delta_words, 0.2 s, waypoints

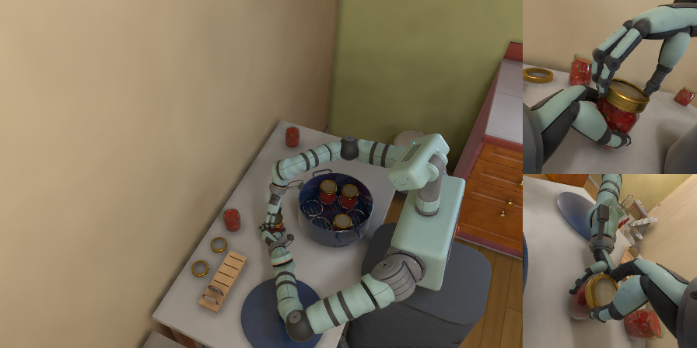R -6 1411 982, 0 100 1, -46 1 -89, 58, tips 13 5 105, 18 75 105, 4 76 105. L -7 1468 983, 36 42 83, 92 0 -40, 59, tips 13 -5 105, 18 -75 105, 4 -77 105. Base. Camera 2345, -3 76 65, 100 4 0

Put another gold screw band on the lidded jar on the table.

R up 1 near 2 cw 50 close 15t501524497i498484499m499490499 L left 1 near 2 tipaway 0 close 14t501474497i499517499m500510499 B500500500
